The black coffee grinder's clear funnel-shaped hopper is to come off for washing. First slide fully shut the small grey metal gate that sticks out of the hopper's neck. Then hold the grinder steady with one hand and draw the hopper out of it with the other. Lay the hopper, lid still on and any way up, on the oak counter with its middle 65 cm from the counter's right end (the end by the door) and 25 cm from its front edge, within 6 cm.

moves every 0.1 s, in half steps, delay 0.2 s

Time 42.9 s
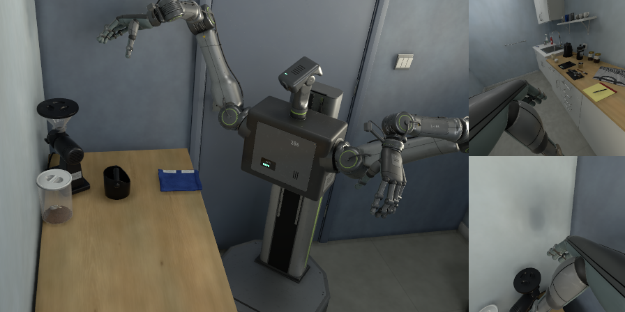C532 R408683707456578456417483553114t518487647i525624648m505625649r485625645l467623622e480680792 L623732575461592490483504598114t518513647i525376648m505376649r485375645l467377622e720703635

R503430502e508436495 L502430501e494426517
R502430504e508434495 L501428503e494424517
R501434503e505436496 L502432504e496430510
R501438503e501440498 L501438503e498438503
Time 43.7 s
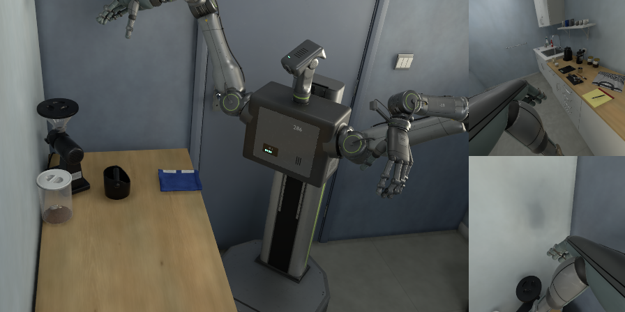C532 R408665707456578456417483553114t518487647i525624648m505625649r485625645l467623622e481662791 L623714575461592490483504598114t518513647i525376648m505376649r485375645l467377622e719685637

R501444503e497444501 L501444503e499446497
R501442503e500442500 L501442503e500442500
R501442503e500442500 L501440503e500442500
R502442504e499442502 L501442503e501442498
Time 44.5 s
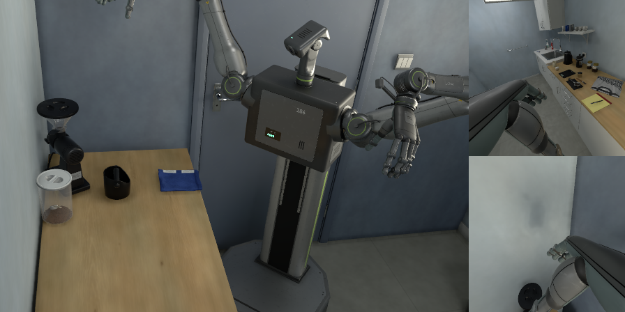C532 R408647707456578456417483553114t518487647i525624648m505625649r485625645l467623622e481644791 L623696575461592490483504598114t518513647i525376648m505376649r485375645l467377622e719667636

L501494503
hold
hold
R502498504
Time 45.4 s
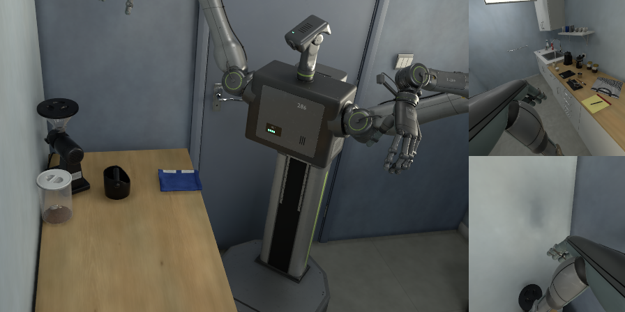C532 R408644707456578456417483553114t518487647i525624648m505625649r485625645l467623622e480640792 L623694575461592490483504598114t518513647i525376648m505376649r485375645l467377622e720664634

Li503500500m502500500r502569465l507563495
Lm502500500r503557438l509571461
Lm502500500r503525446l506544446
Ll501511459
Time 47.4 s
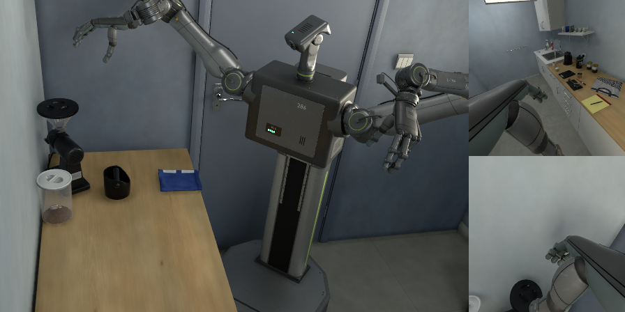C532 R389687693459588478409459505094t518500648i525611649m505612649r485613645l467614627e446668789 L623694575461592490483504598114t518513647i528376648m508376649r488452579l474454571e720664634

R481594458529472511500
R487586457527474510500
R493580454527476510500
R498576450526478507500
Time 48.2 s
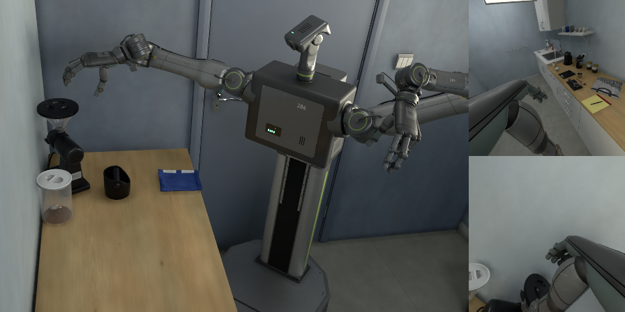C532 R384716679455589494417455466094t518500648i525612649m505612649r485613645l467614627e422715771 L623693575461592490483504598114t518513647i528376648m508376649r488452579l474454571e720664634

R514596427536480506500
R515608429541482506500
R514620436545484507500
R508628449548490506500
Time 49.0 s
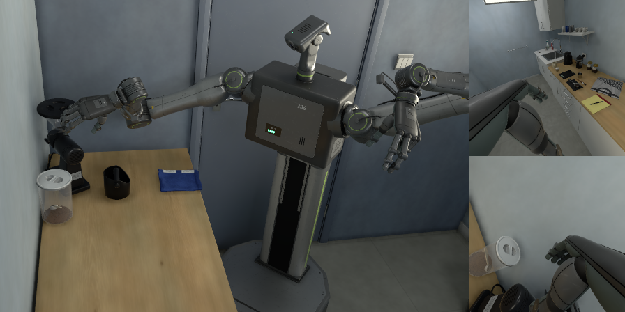C532 R385750660448582523428473436094t518500648i525612649m505612649r485613645l467614627e425764731 L623694574461592490483504598114t518513647i528376648m508376649r488452579l474454571e720664634

R473586528538510507500
R473562528531508507500
R477542526523508505500
R487524518514504504500
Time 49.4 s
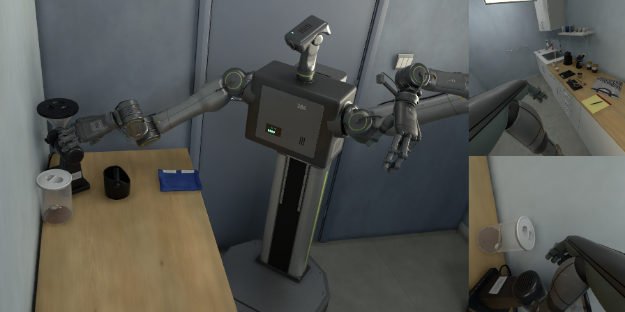C532 R382766664447573544426486435094t518500648i525612649m505612649r485613645l467614627e434780724 L623693575461592490483504598114t518513647i528376648m508376649r488452579l474454571e720664634

R494510510
hold
hold
hold
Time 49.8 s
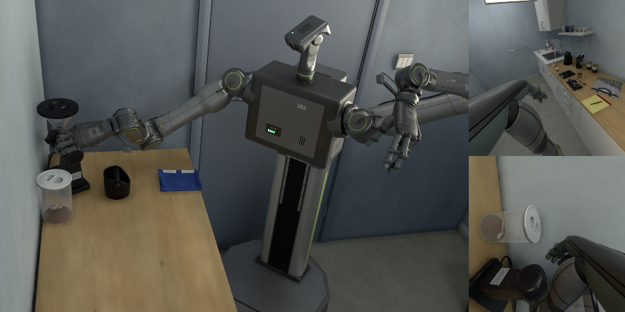C532 R379770667447568551424490435094t518500648i525612649m505612649r485613645l467614627e437784724 L623694575461592490483504598114t518513647i528376648m508376649r488452579l474454571e720664634

hold
hold
R501496506
hold
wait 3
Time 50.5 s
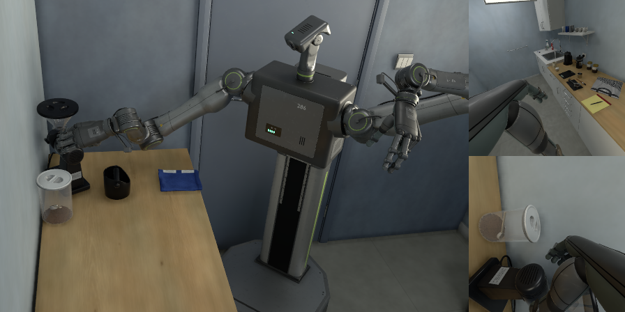C532 R379770667447568551424489435094t518500648i525612649m505612649r485613645l467614627e437784724 L623694574461592490483504598114t518513647i528376648m508376649r488452579l474454571e720664634

R490512513
R479526522500502500500
R465542537
R458552545
R456554548500502500500
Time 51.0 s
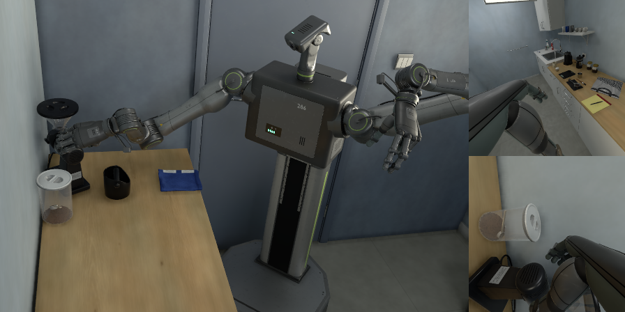C532 R378772668447568551424489435094t518500648i525612649m505612649r485613645l467614627e437784726 L623694574461592490483504598114t518513647i528376648m508376649r488452579l474454571e720664634

R459550543
R466542536
R474534531
R482526522
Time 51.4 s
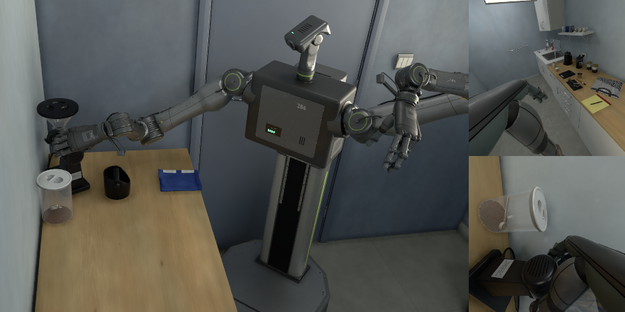C532 R372779674448568552424490436094t518500648i525612649m505612649r485613645l467614627e436785736 L623693575461592490483504598114t518513647i528376648m508376649r488452579l474454571e720664634

R487518518
R491510511
R496504507
hold
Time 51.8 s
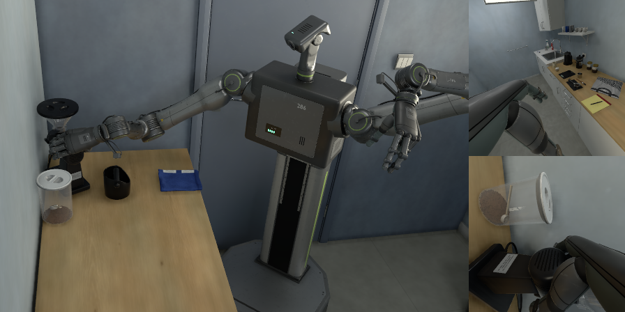C532 R368785678448568552423490436094t518500648i525612649m505612649r485613645l467614627e436785742 L623693575461592490483504598114t518513647i528376648m508376649r488452579l474454571e720664634

hold
hold
Rt500502500i500499500m500498500r500498500l501490503
Rt500505500i500496500m500495500r500495500l501487503
Rt500509500i500493500m500492500r500492500l500486502
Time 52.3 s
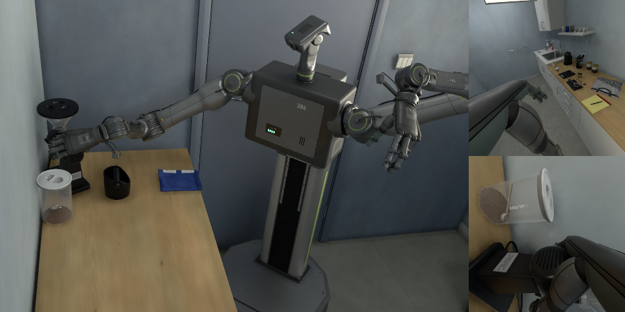C532 R367786679448568552423490436094t518500648i525611649m505612649r485612645l467613627e437785743 L623693575461592490483504598114t518513647i528376648m508376649r488452579l474454571e720664634

Rt500510500i500490500m500490500r500490500l500489500
Rt500511500i500490500m500489500r500489500l500495500
Rt500511500i500503500m500489500r500489500l500496500
Rt500499500i500501500m500498500r499500500l500500501
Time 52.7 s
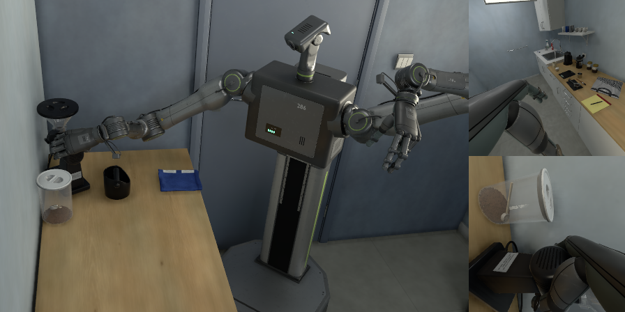C532 R367786679448568552423490436074t518510648i525602649m505602649r485602645l467595630e437785743 L623693575461592490483504598114t518513647i528376648m508376649r488452579l474454571e720664634

Rt501513499i500490499m500496499r500497500l500503500
Rt502532494i500479498m500492498r501495499
Rt503545488i500476497m500486497r501492499
Ri500486498m500485496r501491499
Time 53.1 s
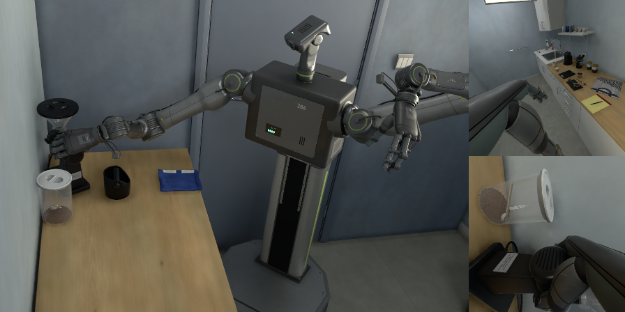C532 R367786679448568552424490436066t518515648i525600649m505599649r485600645l467595630e436785743 L623693575461592490483504598114t518513647i528376648m508376649r488452579l474454571e720664634

Rt503547486i499482497m500479496l500498500
Ri499482497r500491499l500494500
hold
Rt503547485
Rt503546486i499483497m501480496
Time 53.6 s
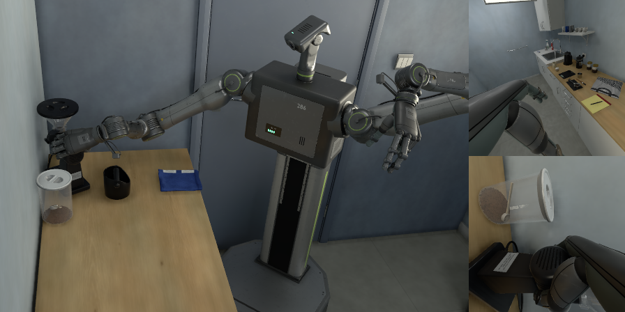C532 R367786679448568552423490436058t519518648i525590649m505598649r485600644l467593630e436785743 L623693575461592490483504598114t518513647i528376648m508376649r488452579l474454571e720664634

Rt502545486i500484497
Rt502543487m501481496
R502492501t502543488i500485498
R502488501t502542488
R502480501t501541489i499486498m500482496
R504470500t501540489
R506458499
R508446495t501540489i499483497m500485497r500495500
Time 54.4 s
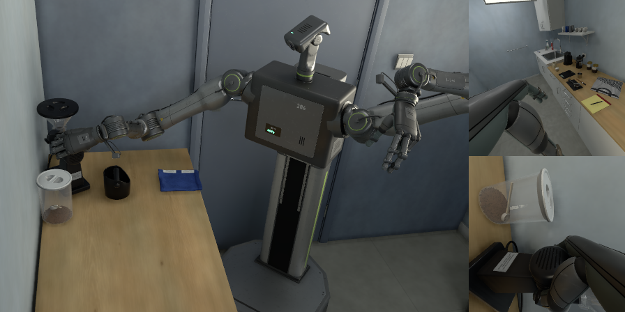C532 R367786679448568552423490436058t520518648i526590649m505598649r485599644l467591630e436784743 L623693575461592490483504598114t518513647i528376648m508376649r488452579l474454571e720664634

R512438491
R518434485r500495500
R524424480t496540490r500495500
R523434481r500495500
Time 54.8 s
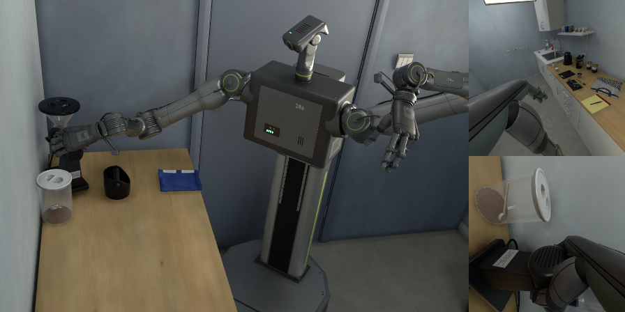C532 R366783680449568552423491436058t526518648i526591649m506597649r485597645l467591630e435782742 L622693575462592490483504598114t518513647i528376648m508376649r488452579l474454571e720665634

R518448485
Rt495540490r500495499
hold
hold
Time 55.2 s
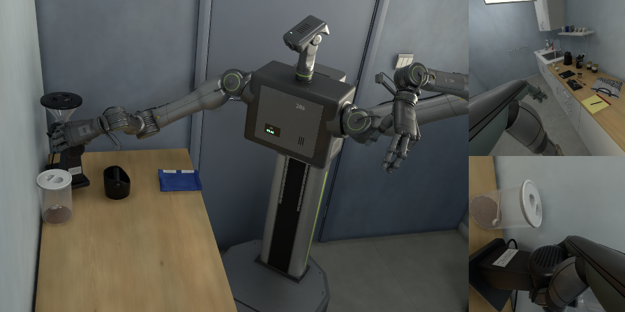C532 R369775677449569551423490437058t528517648i527590649m506596649r485596645l467591630e433780739 L622693574462592490483504598114t518513647i528376648m508376649r488452579l474454571e720665633

hold
hold
hold
hold
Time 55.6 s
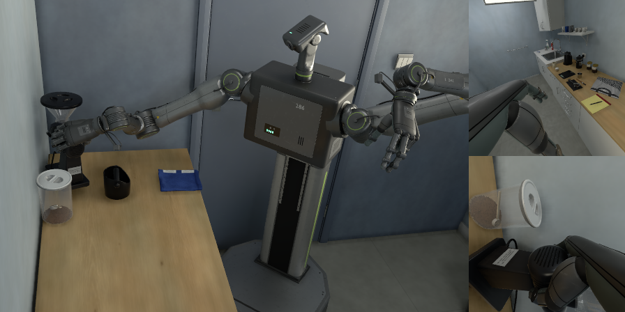C532 R369775677449569551423490437058t529517648i527590649m506596649r485596644l467591630e433779738 L622693575462592490483504598114t518513647i528376648m508376649r488452579l474454571e720665634

R510478499
R513476498
hold
R514476497
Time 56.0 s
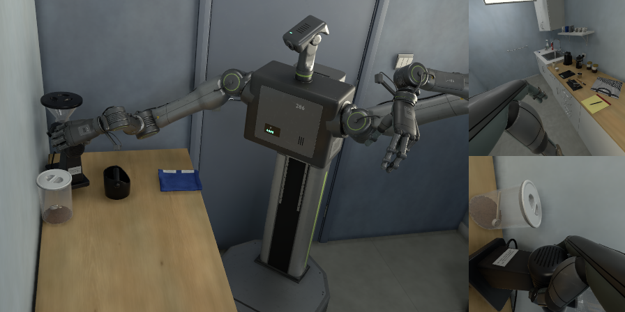C532 R369775677449569552423490437058t529517648i527590649m506596649r485596644l467591630e433779738 L622693575462592490483504598114t518513647i528376648m508376649r488452579l474454571e720665634

hold
hold
hold
hold
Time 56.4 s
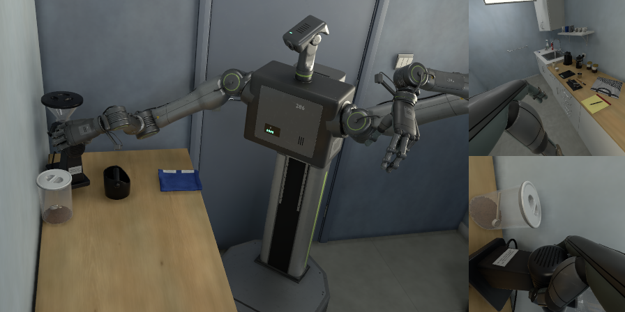C532 R369775677449569552423490437058t529517648i527590649m506596649r485595644l467591630e433779738 L622693575462592490483504598114t518513647i528376648m508376649r488452579l474454571e720665634

R513480498
R528480493501498503500
R547478484501494503500
R569478465501490503500
R584476448501488503500
R590476431501488503500
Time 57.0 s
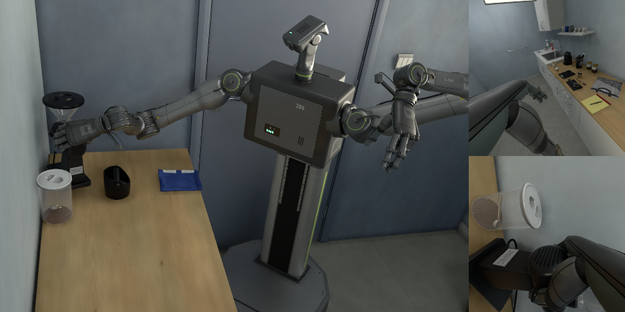C532 R371775676448569551424490436058t529517648i527590649m506596649r485595644l467591630e433780737 L622693575462592490483504598114t518513647i528376648m508376649r488452579l474454571e720665634

R587474420502490501500
R581474418
R572474425502494501500
R561474439
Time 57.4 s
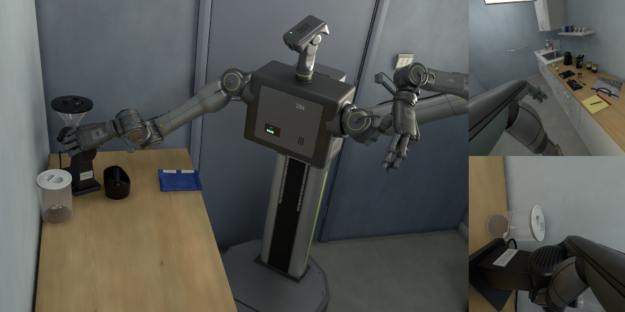C532 R382774667445569548428490432058t529517648i527590649m506596649r485595644l467591630e439787727 L622693575462592490483504598114t518513647i528376648m508376649r488452579l474454571e720665634

R550474453
R535476470
hold
R514480492
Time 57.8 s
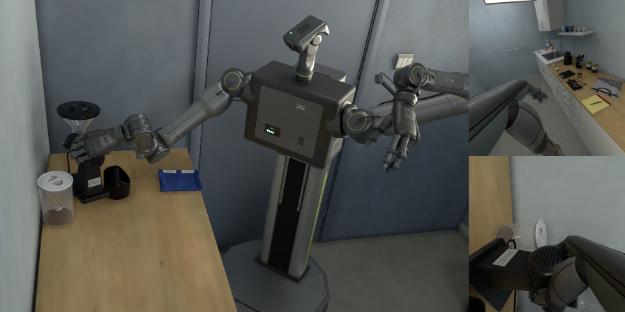C532 R391773657445569547429491430058t529517648i527590649m506596649r485595644l467591630e446792713 L622693574462592490483504598114t518513647i528376648m508376649r488452579l474454571e720665634

hold
hold
hold
hold
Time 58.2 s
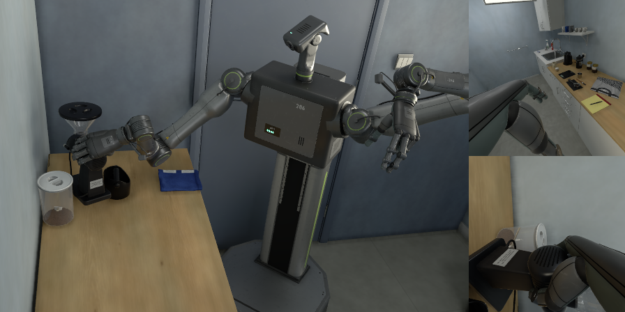C532 R393773655445569547429491430058t529517648i527590649m506596649r485595644l467591630e447792710 L622693575462592490483504598114t518513647i528376648m508376649r488452579l474454571e720665634

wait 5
R523478489
R537476478501496503500
R556472459501494503500
R569466444501492503500
R578464433501490503500
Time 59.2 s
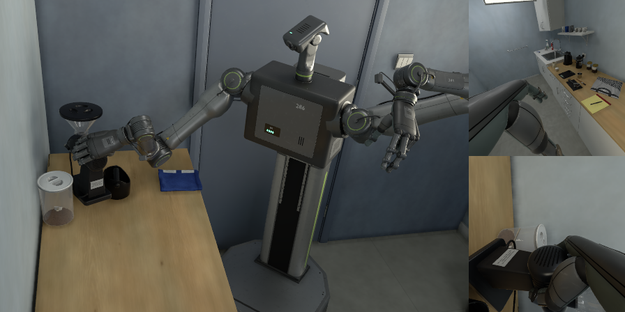C532 R394773654444569547429491430058t529517648i527590649m506596649r485595644l467591630e449793708 L622693575462592490483504598114t518513647i528376648m508376649r488452579l474454571e720665634

R581462433499488502500
R578460438498486503500
R574460444498484503500t494539490i498484497r501495500
R565462455498484503500
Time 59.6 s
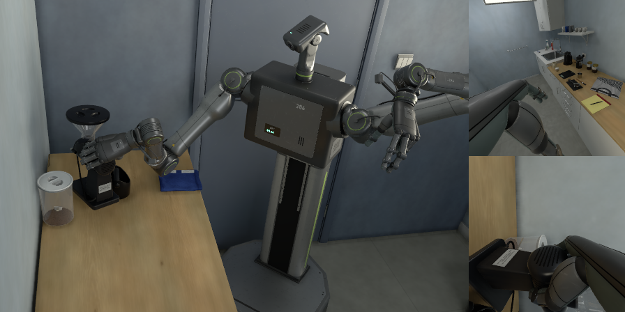C532 R403771646443568546432491427058t528517648i527590649m506596649r485595644l467591630e457796696 L622693574462592490483504598114t518513647i528376648m508376649r488452579l474454571e720665634

R555464463496484502500
R540468473
Rr500495499
hold
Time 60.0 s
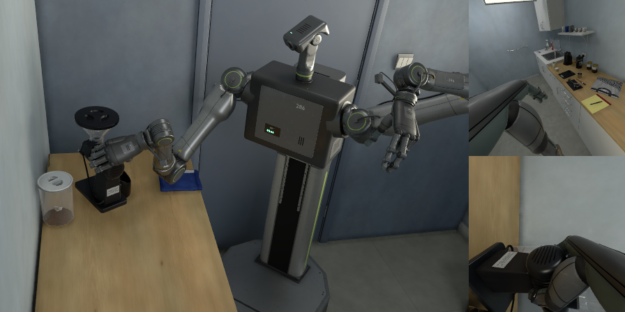C532 R411768640440567543436491424059t529516648i526591649m506595650r485594645l467591630e465797688 L622693575462592490483504598114t518513647i528376648m508376649r488452579l474454571e720665634

hold
hold
R506484494496498500500
R498492499493498496500
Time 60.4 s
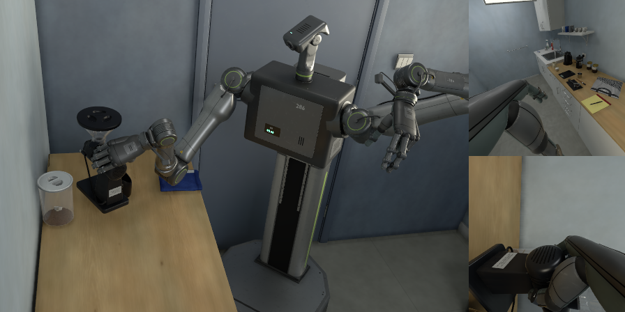C532 R413767638439567541438491422059t529516648i526591649m505595650r485593644l467591630e467797686 L622693575462592490483504598114t518513647i528376648m508376649r488452579l474454571e720665634

R490506501494500494500
R486518503493500493500
R489526503
R493530503
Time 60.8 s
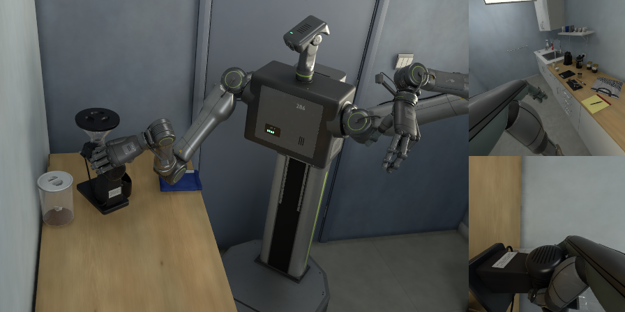C532 R412769638440569541437492423059t529516648i526591649m505595650r485593644l467591630e465797688 L623693574462592490483504598114t518513647i528376648m508376649r488452579l474454571e720665634

R502524501496498500500
R504516500 L511500505
hold
R508492498
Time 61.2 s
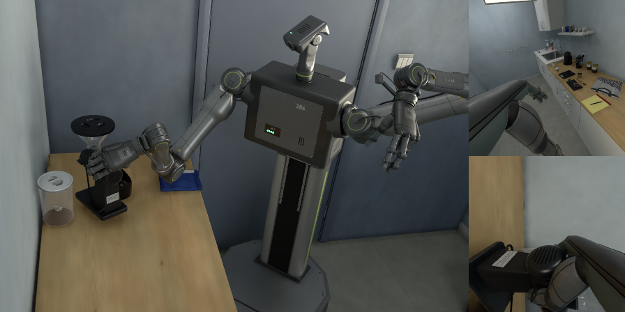C532 R409775639443571540436492423059t530516648i526591649m506595650r485593644l467591630e464799693 L622693574462592490483504598114t518513647i528376648m508376649r488452579l474454571e720664634

hold
hold
hold
hold
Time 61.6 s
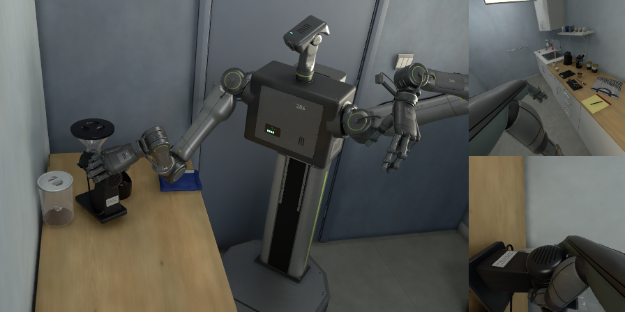C532 R409779639443572539437491423059t530516648i526591649m506595650r485593644l467591630e464801695 L623694574462592490483504598114t518513647i528376648m508376649r488452579l474454571e720665634

R515488495503498502500
R521494492507498504500
R526502488510498504500
R526504488509498505500
R521504489
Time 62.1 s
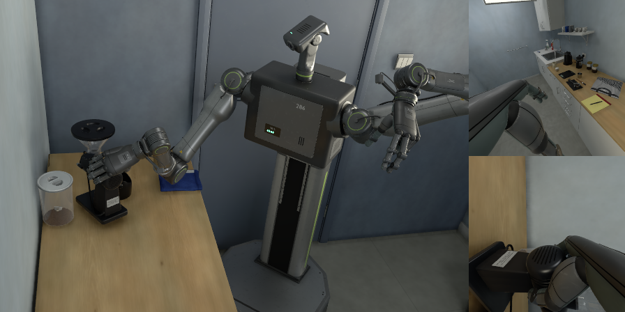C532 R410780639442571540437492423059t530516648i526591649m506595650r485593644l467591630e466802695 L622693575462592490483504598114t518513647i528376648m508376649r488452579l474454571e720665633

R515502495
R511500497 L507498504
R508498498
hold
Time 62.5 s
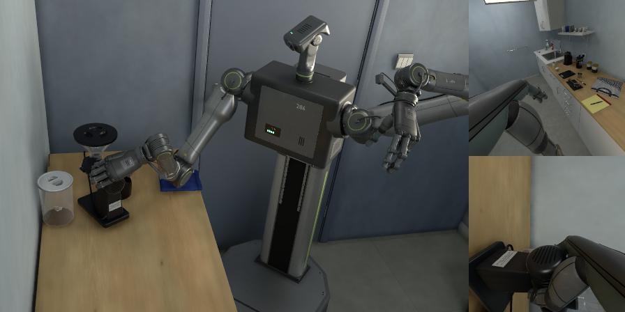C532 R412783638441569542437494422059t530516648i526591649m506595650r485593644l467591630e471804693 L623694574462592490483504598114t518513647i528376648m508376649r488452579l474454571e720665633

hold
hold
L508500502
hold
hold
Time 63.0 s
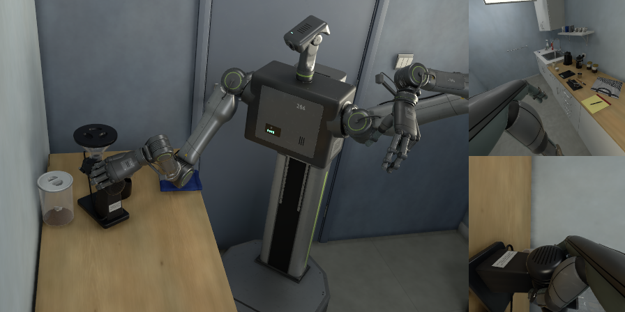C532 R412784638441569542437494422059t529516648i526591649m506595650r485593644l467591630e472805694 L623693574461592490483504598114t518513647i528376648m508376649r488452579l474454571e720664634

Li498489495m497488498
Li499488495m497480495
Li500488495m498480494
Li502488493m500481492
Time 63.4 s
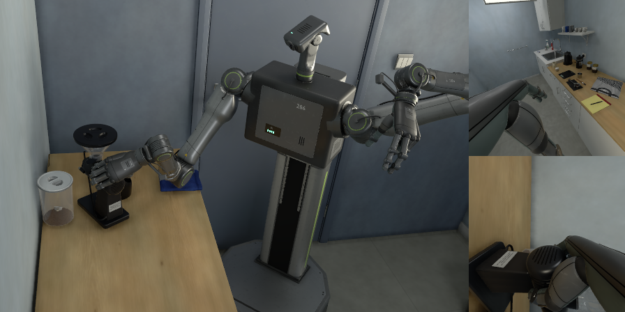C532 R412784638441569542437494422059t529516648i526591649m506595650r485593644l467591630e472805694 L623693574461592490483504598114t518513647i527370646m506368648r488452579l474454571e720665634

Lm500483492
Li501492495m500487494
Lm500491496
Li501492495m500493497
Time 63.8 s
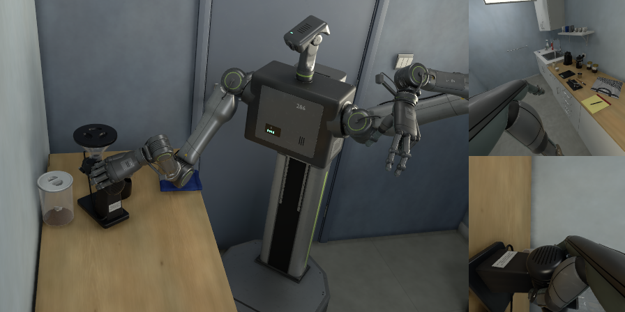C532 R412784638441569542437494422059t529516648i526591649m506595650r485593644l467591630e472805694 L623693574461592490483504598114t518513647i528359641m505342638r488452579l474454571e720665634

Li501492495m500494497
Li501493495m500494497
Li500493495m500494497
Li500493494m500495497
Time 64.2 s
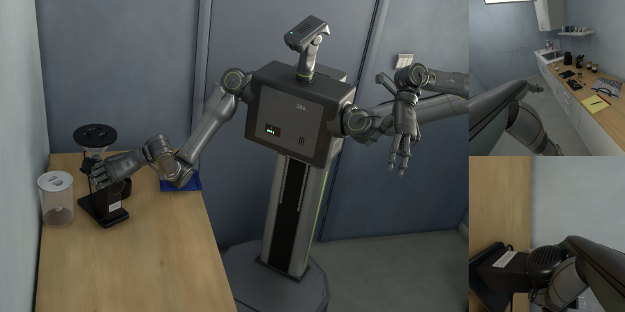C532 R412784638441569542437494422059t529516648i526591649m506595650r485593644l467591630e472805694 L623693574462592490483504598114t518513647i529351636m505333634r488452579l474454571e720665634

hold
Li501493494
hold
Li501493494
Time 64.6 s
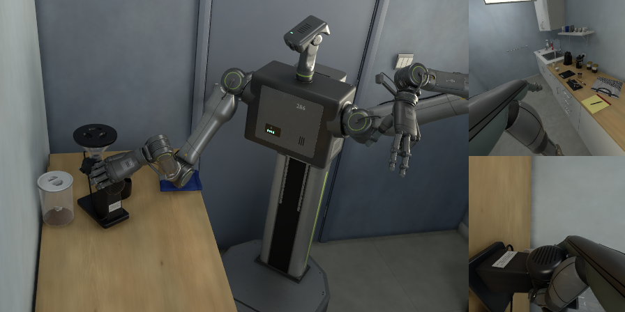C532 R412784638441569542437494422059t529516648i526591649m506595650r485593644l467591630e472805694 L623693574462592490483504598114t518513647i529347633m505327631r488452579l474454571e720665634

R506502501t496520498i499492499m500494499r500498500 Li501493494
R506500501t501500500i500499500m500499500r500499500 Li501493494
R506498501t500499500i500501500m500501500r500501500l500501500 Li500494494
R506498501r500501500 Li500498498
